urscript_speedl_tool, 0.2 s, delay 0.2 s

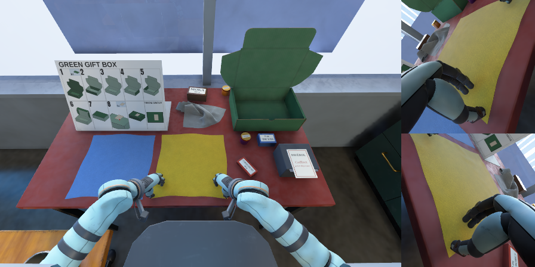R 76 645 214, 0 100 0, -50 0 86, 34, tips 13 16 104, 18 63 105, 3 62 105. L -159 644 214, 1 100 1, -49 1 -87, 34, tips 13 -16 104, 18 -63 105, 4 -63 105. Base. Head 0 52. Camera 1464, 0 81 58, 100 0 0

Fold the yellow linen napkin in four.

speedl(in_tool([0.000, 0.000, 0.000, 0.00, 0.00, 0.00]), a=5) # right
rq_move(148) # right
set_thumb([0.000, 0.000, 0.000]) # right
set_index([0.000, 0.000, 0.000]) # right
set_middle([0.000, 0.000, 0.000]) # right
speedl(in_tool([-0.003, -0.001, 0.002, 0.00, 0.00, 0.00]), a=5) # left
rq_move(148) # left
set_thumb([0.000, 0.000, 0.000]) # left
set_index([0.000, 0.000, 0.000]) # left
set_middle([0.000, 0.000, 0.000]) # left
set_base([0.000, 0.000, 0.00])
set_head([0.00, 0.00])
